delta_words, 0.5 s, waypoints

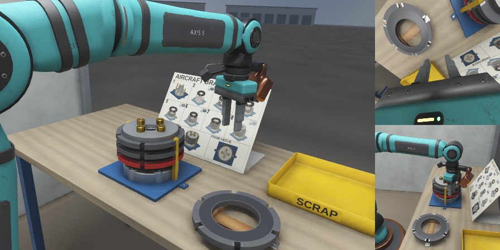R 129 260 719, 1 100 0, -53 1 85, 37. Camera 482, 1 35 94, 100 -4 0

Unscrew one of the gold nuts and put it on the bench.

R left 121 away 56 cw 51 close 2
